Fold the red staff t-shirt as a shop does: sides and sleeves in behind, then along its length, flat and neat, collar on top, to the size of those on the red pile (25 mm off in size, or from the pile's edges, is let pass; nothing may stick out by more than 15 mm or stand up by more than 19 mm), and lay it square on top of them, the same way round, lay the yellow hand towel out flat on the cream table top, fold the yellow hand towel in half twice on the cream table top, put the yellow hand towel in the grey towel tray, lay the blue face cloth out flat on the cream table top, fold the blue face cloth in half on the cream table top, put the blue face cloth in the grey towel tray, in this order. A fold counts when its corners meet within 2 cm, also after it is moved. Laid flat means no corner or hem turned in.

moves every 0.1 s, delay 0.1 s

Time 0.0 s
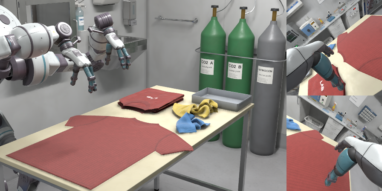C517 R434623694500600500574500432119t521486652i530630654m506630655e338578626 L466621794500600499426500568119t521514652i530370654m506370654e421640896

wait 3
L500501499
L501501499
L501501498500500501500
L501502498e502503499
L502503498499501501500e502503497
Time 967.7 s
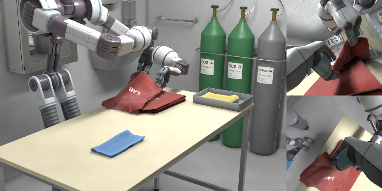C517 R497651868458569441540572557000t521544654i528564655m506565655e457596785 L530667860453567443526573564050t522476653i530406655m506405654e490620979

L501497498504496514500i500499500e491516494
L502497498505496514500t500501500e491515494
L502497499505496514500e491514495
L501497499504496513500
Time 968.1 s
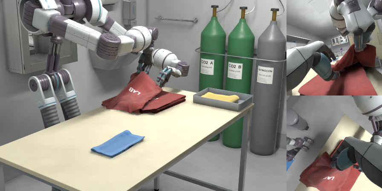C517 R497651868458569441540572557000t521544654i528564655m506565655e457596785 L530665859442559444504571570052t522478653i530406655m506406654e485628976

L501498499503496512500e493509498
L501497499503497511500e491511497
L500499499503498509500
L500499499502498506500
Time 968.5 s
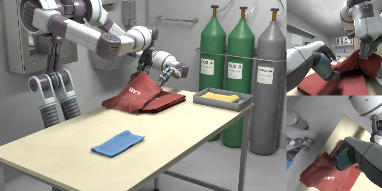C517 R496651868458569441540572557000t521544654i528564655m506565655e457596785 L530664859436552444491568573052t522478653i530406655m506406654e483631975

L501499499501498504500
L500500500
hold
hold
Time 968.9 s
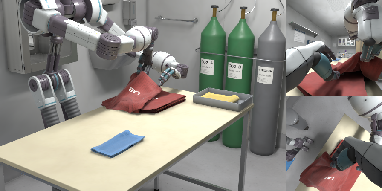C517 R497651868458569441540572557000t521544654i528564655m506565655e457596785 L530663858434550443486566574052t522478653i530406655m506406654e482632976

hold
L499500499
L498501498
L497503497
L496503497
L496503497
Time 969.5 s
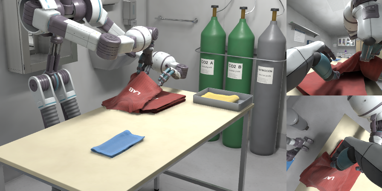C517 R497651868458569441540572557000t521544654i528564655m506565655e457596785 L530664858434550443486566574052t522478653i530406655m506406654e482632975

L496503497
L496504497
L496503497
L497503497
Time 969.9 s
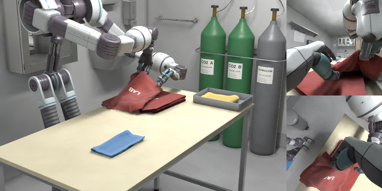C517 R497651868458569441540572557000t521544654i528564655m506565655e457596785 L528665856434550443486566574052t522478653i530406655m506406654e481633975

L497503497
L496503497
L496503497
L496503497
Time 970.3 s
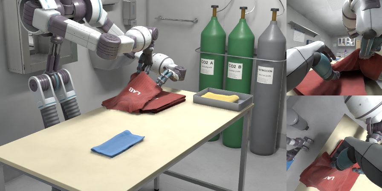C517 R497651868458569441540572557000t521544654i528564655m506565655e457596785 L526667855434550443486566574052t522478653i530406655m506406654e480634975

L496503496
L497503496
L497503497
L496503497
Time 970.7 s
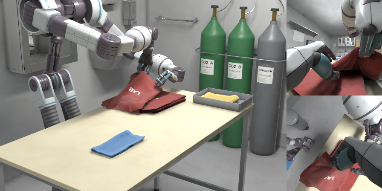C517 R497651868458569441540572557000t521544654i528564655m506565655e457596785 L525668853434550443486566574052t522478653i530406655m506406654e479635974

L496503497
L496503497
L496503497
L496503496
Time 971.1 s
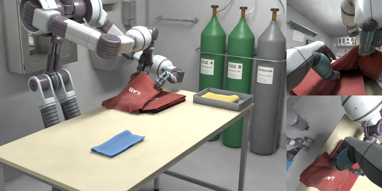C517 R497651868458569441540572557000t521544654i528564655m506565655e457596785 L523669852434550443486566574052t522478653i530406655m506406654e479636974

L497502497
hold
hold
hold
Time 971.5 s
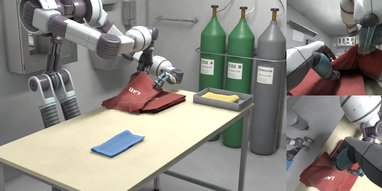C517 R497651868458569441540572557000t521544654i528564655m506565655e457596785 L522670851434550443486566574052t522478653i530406655m506406654e478637973

L500499500t500497500i500503500m500503500
L500498499t500495500i500505500m500505500
L500498499i500505500m500505500
L500498499t500496500i500505500m500505500
L500498499t500497500i500505500m500505500
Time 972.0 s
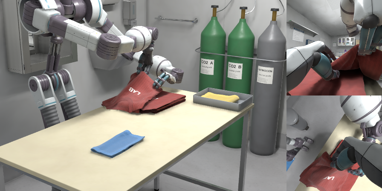C517 R497651868458569441540572557000t521544654i528564655m506565655e457596785 L522670851434550443486566574042t522474653i530411655m506411654e478637973

L500498499t500496500i500505500m500505500
L500498500t500496500i500505500m500505500
L500497500t500496500i500505500m500505500
L500497499t500496500i500505500m500505500
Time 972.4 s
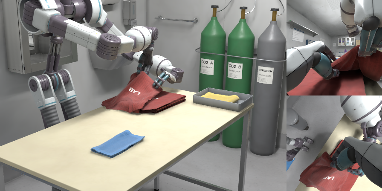C517 R497651868458569441540572557000t521544654i528564655m506565655e457596785 L522669850434550443486566574032t522469653i530417655m506417654e478637973

L500498499t500496500i500505500m500505500
Lt499496500i500505500m500505500
Lt499496500i500505500m500505500
Lt500495500i500505500m500505500
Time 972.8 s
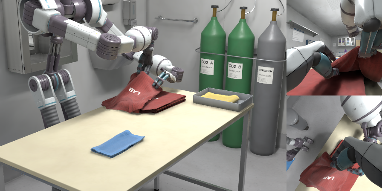C517 R497651868458569441540572557000t521544654i528564655m506565655e457596785 L522668850434550443486566574021t521465653i530424655m506424654e478637974

Lt500495500i500505500m500505500
Lt500495500i500505500m500505500
Lt500495500i500506500m500505500
Lt500495500i500506500m500505500
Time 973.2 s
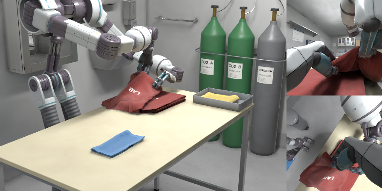C517 R497651868458569441540572557000t521544654i528564655m506565655e457596785 L522668850434550443486566574009t521459653i530430655m506430655e478637974

Lt500494500i500507500m500506500
Lt500493499i500508499m500506499
Lt500497499m500507499
Lt501489497i499509497m500505498
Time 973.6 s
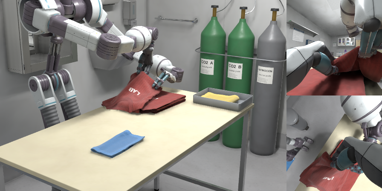C517 R497651868458569441540572557000t521544654i528564655m506565655e457596785 L522668850434550443486566574005t521459655i530434656m506434656e478637973

Lt502481495i499512496m501506497
Lt502475493i499514495m501507496
hold
Lm500508496
Li499514494
hold
Lm501509495
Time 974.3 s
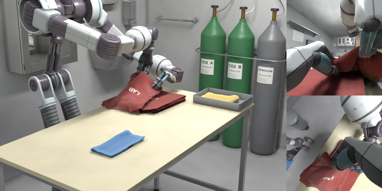C517 R497651868458569441540572557000t521544654i528564655m506565655e457596785 L522668850434550443486566574003t521458655i531436655m505434656e478637973

hold
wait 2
R500500500500500499500 L500499499500501498500
L501497499499501496500
R500499500 L501495498497502494500
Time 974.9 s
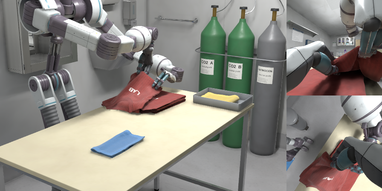C517 R497651868459569441540572557000t521544654i528564655m506565655e457596785 L522668850435551444488566574003t521458655i532435656m505434656e479637973

R499499499501501500500 L501493498496503491500e505498497
L501491497495504488500e507496497
R500499499501500499500 L502490496495505486500
R499498499501500499500e500494494 L502489496495505485500
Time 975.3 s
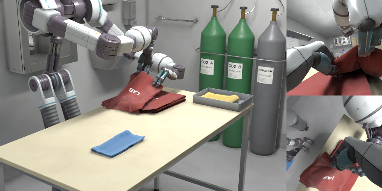C517 R496651867459570442541571557000t521544654i528564655m506565655e456596784 L523664849441558443505572569003t521458655i532435656m505434656e481635972

R499498498501500499500e501489492 L502487496495505484500
R499498498502500499500e501488492 L502486495495506484500m501509496
R499498498e500489492 L502486495496506485500
R499498497502501499500e499493493 L502485495497505486500
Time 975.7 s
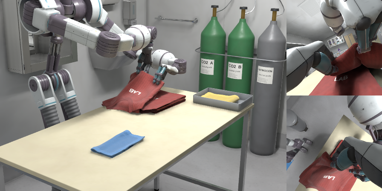C517 R496651867460572444542569559000t521544654i528564655m506565655e457592782 L524660847450566443525573563003t522458655i532435655m505434656e483634971

R499498497e498498493 L501486495498504487500
R499498498502500498500 L501486496500503489500
R499498498 L501487496501503492500
R500498498501500499500 L501492497501502496500
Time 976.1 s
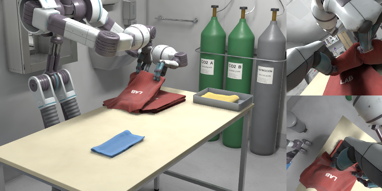C517 R495650866461574446544567560000t521544654i528564655m506565655e456591779 L525654845460573445541568561003t522458655i532435655m505434656e487631971

hold
L500500500
hold
hold
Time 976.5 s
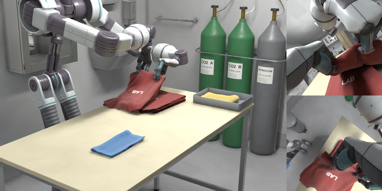C517 R496650865461575446544566561000t521544654i528564655m506565655e455591778 L525653844461574446543567560003t522458655i532435655m505434656e489630970

R499497499 L500494498502500498500
R498494497502500499500 L499488496503500496500
R497491494503500498500 L498484494504500495500
R496490493504500497500 L497485493505500495500
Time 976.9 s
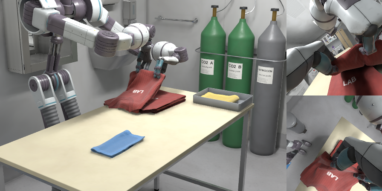C517 R495648865462576447544565562000t521544654i528564655m506565655e455590776 L525649843463577448546563562003t522458655i532435655m505434656e490628971

R496487492504500497500 L497483492505500496500
R496485491505500497500 L496483491505500496500
R495484490505500497500 L496482490505500496500e512487498
R494482489505500496500 L495483490505500496500e512487497
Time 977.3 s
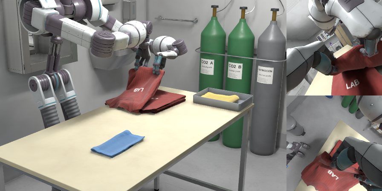C517 R493642861466581453547558566000t521544654i528564655m506565655e451590769 L523643840469584455550555567003t522458655i532435655m505434656e494624970

R494480488506500496500 L495482489505500496500e512489495
R494480488506500496500 L493482488505500497500e512490493
R494480487506500496500 L494482487505500497500
R494479487506500496500 L494482487505500497500
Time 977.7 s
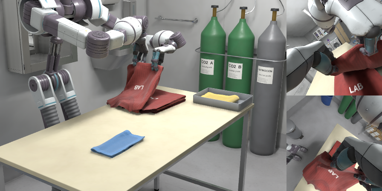C517 R491634857472587460551549571000t521544654i528564655m506565655e446589760 L521635835473588462552547571003t522458655i532435655m505434656e499619968

R494480486506500497500 L493483487505499497500
R494480486506500497500 L492483487505499496500
R493481486505500496500 L493483487505500496500
R493482486505500496500 L493484486505500497500
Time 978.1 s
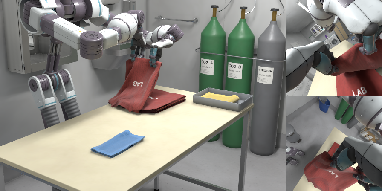C517 R489625851477592468553539575000t521544654i528564655m506565655e439588751 L518628829478593469554538575003t522458655i532435655m505434656e504615964

R494483485505501497500 L494485486504500497500
R494485485505501498500 L494485486504500497500
R493486486504500497500 L494485486504500497500
R493486485504500497500 L493486485504500497500
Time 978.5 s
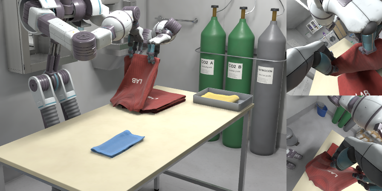C517 R486618845482595475556531577000t521544654i528564655m506565655e431588742 L516622824482595475555530578003t522458655i532435655m505434656e509613957

R493486483504500498500 L493486484503500497500
R492486482503500498500 L492486483503500497500
R492486482503500498500 L491486481504500498500
R492486481504500497500 L492486481504500498500
